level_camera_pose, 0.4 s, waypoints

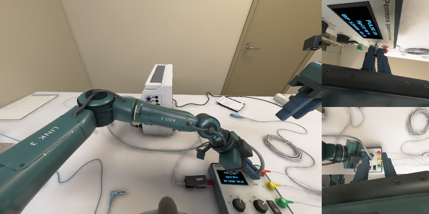R 314 164 212, -2 98 19, 99 0 14, 30. L 278 350 165, 72 61 -33, 43 -2 90, 11. Base. Camera 424, 0 56 83, 100 0 0
R579541303498598519599500514030 L570587291572561467543498590011 B500500500

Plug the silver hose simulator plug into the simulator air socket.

R579541303497598518599500514030 L570588291572562467543498590000
